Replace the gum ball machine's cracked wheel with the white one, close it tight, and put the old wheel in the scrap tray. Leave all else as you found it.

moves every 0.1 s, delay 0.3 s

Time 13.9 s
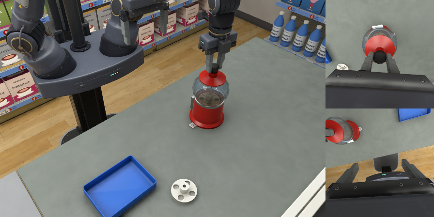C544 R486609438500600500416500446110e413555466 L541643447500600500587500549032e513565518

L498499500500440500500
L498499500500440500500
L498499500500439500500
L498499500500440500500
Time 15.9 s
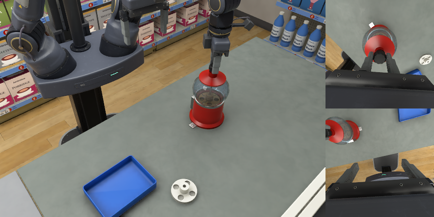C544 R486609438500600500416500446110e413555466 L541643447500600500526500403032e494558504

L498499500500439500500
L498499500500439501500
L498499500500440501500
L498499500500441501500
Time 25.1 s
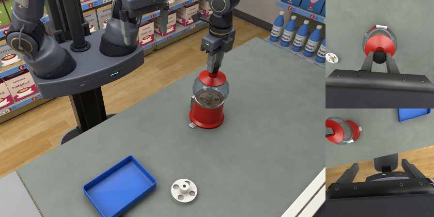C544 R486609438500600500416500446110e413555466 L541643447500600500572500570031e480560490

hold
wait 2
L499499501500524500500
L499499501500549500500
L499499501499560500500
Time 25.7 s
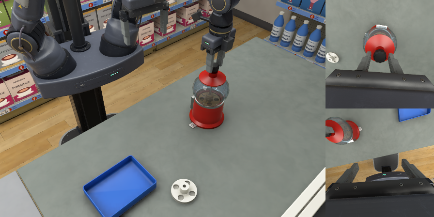C544 R486609438500600500416500446110e413555466 L541642447500600500572500570043e480560490

L499500501499559500500
L499499501500560500500
L499499501500560499500
L499499500500560500500
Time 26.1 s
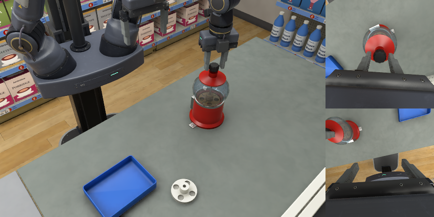C544 R486609438500600500416500446110e413555466 L541642447500600500600500500043e485558496

L498499500500560500500
L499500501500560500500
L499500501500561500500
L499499501500560500500
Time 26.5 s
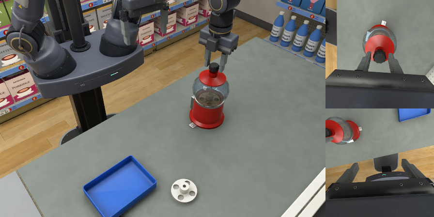C544 R486609438500600500416500446110e413555466 L541642447500600500565500424043e491558501

L498499500500559500500
L499499501500559500500
L499500501500560500500
L499500500500559500500
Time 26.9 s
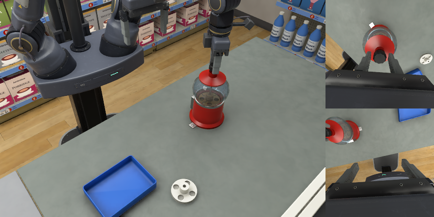C544 R486609438500600500416500446110e413555466 L541642447500600500493500400043e494558505

L498499500500559500500
L498499500500560500500
L498499501500561500500
L499500501500561500500
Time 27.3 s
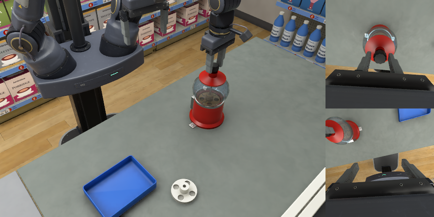C544 R486609438500600500416500446110e413555466 L541643447500600500414500450043e500559509

L499499501500559500500
L499499500500559500500
L498499500500559500500
L499500500500561500500
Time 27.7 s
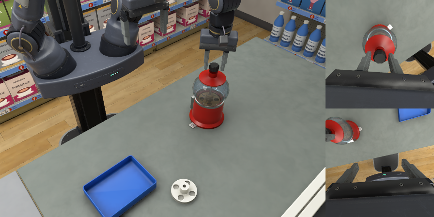C544 R486609438500600500416500446110e413555466 L541643447500600500406500535043e504560512

L499500501500560500500
L499500501499560500500
L498499500499561500500
L498499500500561500500
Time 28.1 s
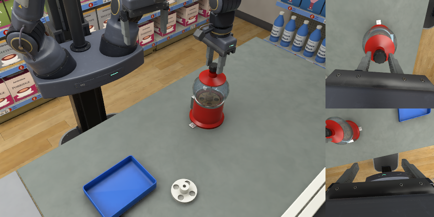C544 R486609438500600500416500446110e413555466 L541643447500600500456499590043e507561513

L498500500500559499500
L499500500500560500500
L499499501500557500477
L499499501500536500500
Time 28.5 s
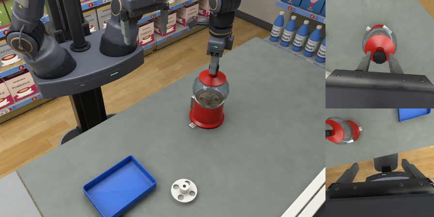C544 R486609438500600500416500446110e413555466 L541643447500600500540500592043e510563516

L498499501500513500500
L498499500
hold
hold
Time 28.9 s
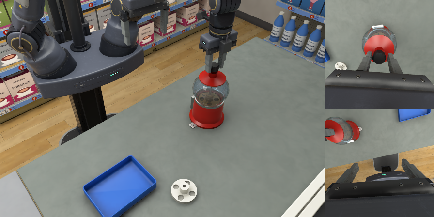C544 R486609438500600500416500446110e413555466 L541643447500600500588500548032e513565518

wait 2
L499497500500476500500
L499496500500451499500
L499496500500440499500
L499496500500440499500
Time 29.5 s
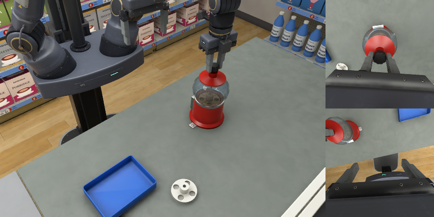C544 R486609438500600500416500446110e413555466 L541643447500600500586500551032e513565518

L499496500500440499500
L499496500500439500500
L499496500500440500500
L499496500500440499500
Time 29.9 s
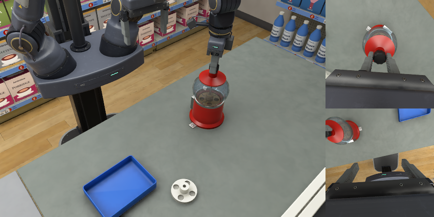C544 R486609438500600500416500446110e413555466 L541643447500600500507500600032e509563515

L499496500500440500500
L499496500500440500500
L499496500501439500500
L499496500501438500500
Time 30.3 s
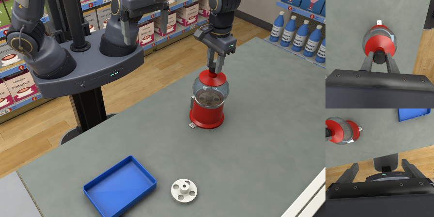C544 R486609438500600500416500446110e413555466 L541643447500600500429500570032e506561513

L498498500500440500500
L498499500500441500500
L498499500500441500500e488497490
L499500500500439500500
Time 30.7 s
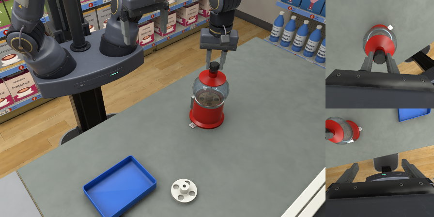C544 R486609438500600500416500446110e413555466 L541642446500600500401500489032e502560511

L499499501500439500500
L499499501500440500500
L499499500500440500500
L499499500500440500500
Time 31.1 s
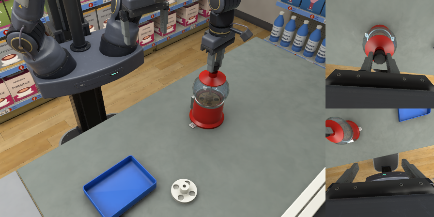C544 R486609438500600500416500446110e413554466 L541642446500600500436500423032e498558508

L499499501500441500500
L498499500500441499500
L498499500500440499500
L499499501500440500500
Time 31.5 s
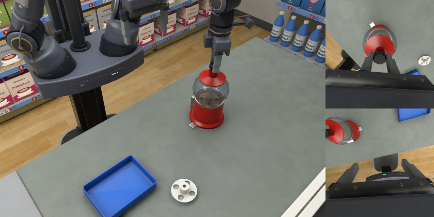C544 R486609438500600500416500446110e413554466 L541642447500600500518500402032e494558504

L499499501499439500500
L499499501500440500500
L498499500500441500500
L498499500500439500500
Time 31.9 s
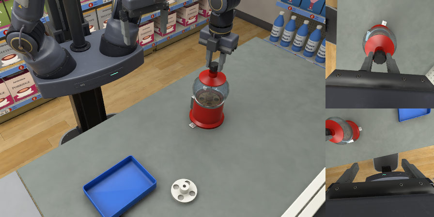C544 R486609438500600500416500446110e413554466 L541642447500600500592500461032e488558499

L498499501500440500500
L499499501500443500500e480508477
L499499501500464500500
hold
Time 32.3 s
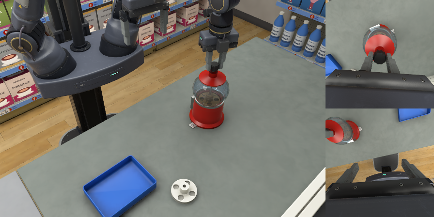C544 R486609438500600500416500446110e413554466 L541642447500600500594500535032e484558495

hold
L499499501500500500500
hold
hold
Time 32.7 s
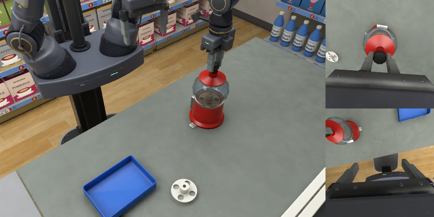C544 R486609438500600500416500446110e413554466 L541642447500600500571500571032e479560490

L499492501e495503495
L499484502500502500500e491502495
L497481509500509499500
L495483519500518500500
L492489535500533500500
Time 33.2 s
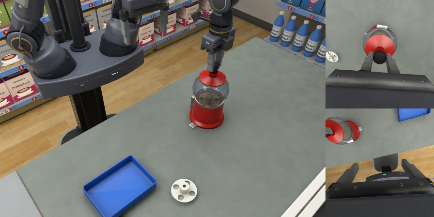C544 R486609438500600500416500446110e413555466 L541641447500600500570501571032e478561489

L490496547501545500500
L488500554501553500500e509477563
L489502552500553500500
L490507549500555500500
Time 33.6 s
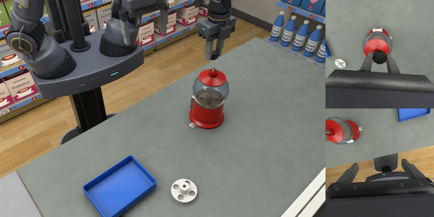C544 R486609438500600500416500446110e413555466 L539635454500600500587500550032e476555497

L490514544501555500500
L491522536501556500500
L493529529500554500500
L495538522500555500500
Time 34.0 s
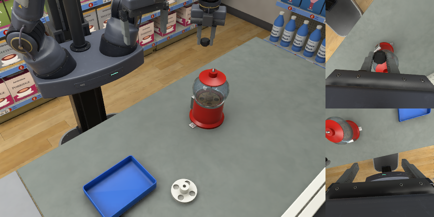C544 R486609438500600500416500446110e413555466 L535636476500600499597500475032e480548524

L496545514500554500500
L497551507500551500500
L498553503500548499500
L499555501500547499500
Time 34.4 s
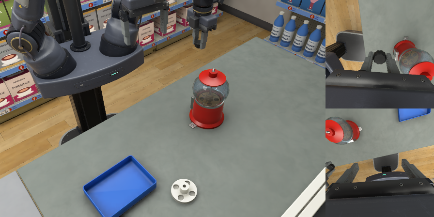C544 R486609438500600500416500446110e413555466 L532649489500600500549500413032e485548536

L499555500500547500500
L499552500500539500500
L499548501499530500500
L499537501499517500500
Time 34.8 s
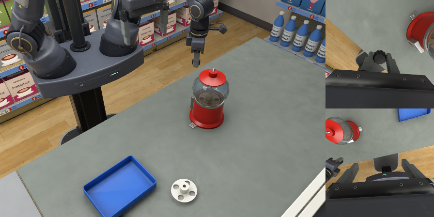C544 R486609438500600500416500446110e413555466 L532675490500600500471500404032e496554517

L499526501
L498517500500501499500
L498512500500500499518
L499506500500500500500
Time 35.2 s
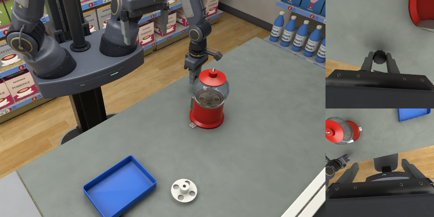C544 R486609438500600500416500446110e413554466 L532692491499600500439500421032e506562510

hold
hold
hold
L499499500
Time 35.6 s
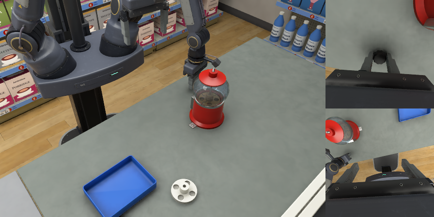C544 R486609438500600500416500446110e413554466 L532698491500600500438500421037e509566507

hold
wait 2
L499490500
L499479500500501500500
L498464501500503500500
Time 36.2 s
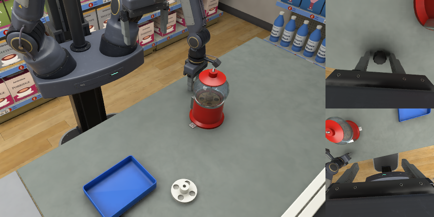C544 R486609438500600500416500446110e413555466 L532698491500600500438500421050e510566507

L498451501500506500500
L499443500500512500500
L499441500500516500500
L499440500500518500500
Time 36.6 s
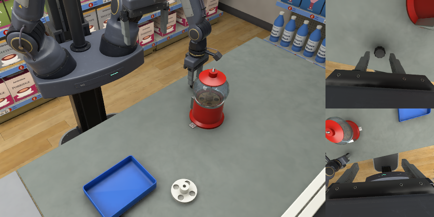C544 R486609438500600500416500446110e413555466 L532688491500600500436500423050e505561511

L499442499500519500500
L500443494501520500500
L502444486501520500500
L504452473500519500500
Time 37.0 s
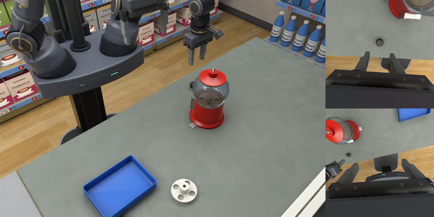C544 R486609438500600500416500446110e413555466 L532663491500600499420499439050e493551530

L506461460500518500500
L508475450500516500500
L509486444500513500500
L509495442500510500500
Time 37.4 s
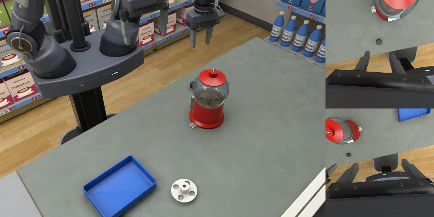C544 R486609438500600500416500446110e413555466 L534640480500600500406500467050e490550537

L509499445500509500500
L507507453500508499500e508515454
L506514464499506499500e506514463
L503520479
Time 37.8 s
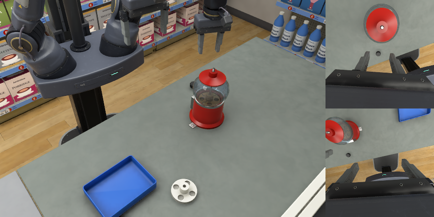C544 R486609438500600500416500446110e413555466 L539637457499600500401499483050e495554517

L501522492
L499519500500500500500
L498515501
hold
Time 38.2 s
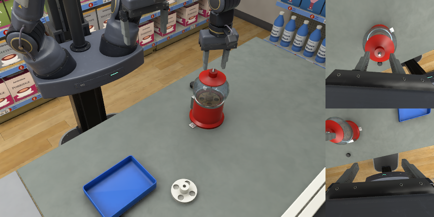C544 R486609438500600500416500446110e413554466 L541643447500600500401500488050e497558507

L499501501
L499499501
L499499501500500500467
hold
